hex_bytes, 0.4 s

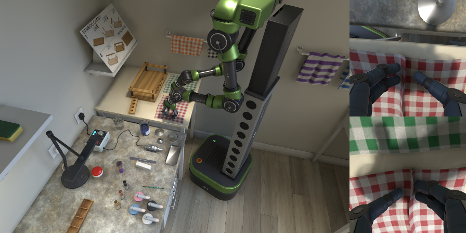R 18 1204 1308, 0 100 0, 96 0 -26, 19, tips 0 -17 141, 12 20 144, -12 19 144. L -30 1204 1132, 0 100 0, -96 0 27, 21, tips 0 19 142, 12 -20 144, -12 -19 144. Base. Camera 1219, 0 73 68, 100 0 0

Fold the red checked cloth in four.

7FF7FE7ED800800800A4880074E8368008C582C8008D182C7FE8027F1800800800D848008118128007F580E8007F980C800800800
